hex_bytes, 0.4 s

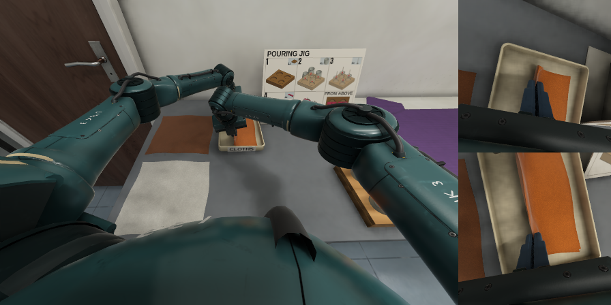R 19 410 466, 18 90 39, 98 -21 3, 2. L 15 408 637, 17 89 42, 98 -20 2, 2. Base. Head 17 49. Camera 454, 0 75 66, 100 0 0

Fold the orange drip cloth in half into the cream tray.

7E274B8557E1835801FE27DB7418577DC7F07E7F4C800800800800800
